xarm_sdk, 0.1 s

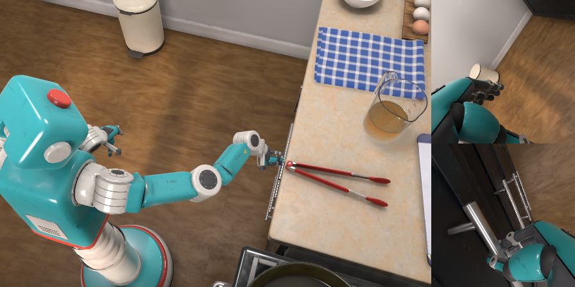R 358 -525 788, 21 -96 -17, 0 18 -98, 0, tips 11 24 82, 14 32 82, 1 33 82, -9 36 81, -20 34 73. L 255 -18 827, -5 0 -100, -100 0 5, 63, tips 10 8 81, 14 -69 82, 3 -70 83, -8 -70 80, -19 -69 68. Camera -179 -458 1843, 45 13 -88, 28 -96 0
right.set_servo_cartesian([358.0, -524.5, 788.2, -100.1, 2.1, -168.3])
right.set_gripper_position(0)
right.move_thumb(10.7, 24.5, 82.1)
right.move_index(13.9, 31.6, 81.8)
right.move_middle(1.4, 33.0, 82.0)
right.move_ring(-9.1, 36.1, 81.1)
right.move_little(-19.6, 34.4, 73.2)
left.set_servo_cartesian([254.7, -18.4, 826.9, 177.1, 0.3, -90.1])
left.set_gripper_position(850)
left.move_thumb(10.0, 7.6, 81.3)
left.move_index(13.9, -69.4, 82.1)
left.move_middle(2.7, -69.7, 82.7)
left.move_ring(-8.3, -70.3, 80.2)
left.move_little(-18.6, -68.6, 67.6)

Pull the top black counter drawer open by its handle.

right.set_servo_cartesian([359.0, -479.1, 788.9, -100.7, 1.3, -171.8])
right.move_thumb(19.4, 63.6, 42.0)
right.move_index(11.3, 8.9, 63.8)
right.move_middle(3.5, 22.6, 74.3)
right.move_ring(-7.5, 28.0, 76.4)
right.move_little(-17.2, 29.9, 71.1)
left.set_servo_cartesian([254.0, -14.1, 827.0, 177.1, 0.0, -89.9])
